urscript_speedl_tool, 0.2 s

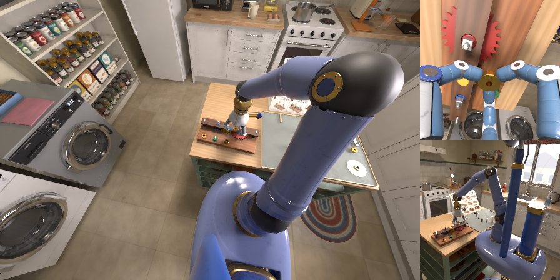R 133 604 404, 1 100 -1, -51 0 -86, 22, tips 0 -19 131, 16 9 130, -17 9 131. Base. Camera 712, 0 87 50, 100 0 0

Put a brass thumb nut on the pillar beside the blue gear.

speedl(in_tool([-0.265, -0.002, -0.022, 0.02, -0.03, -1.16]), a=5)
rq_move(242)
set_thumb([0.000, 0.000, 0.000])
set_index([0.000, 0.000, 0.000])
set_middle([0.000, 0.000, 0.000])
set_base([0.000, 0.000, 0.00])
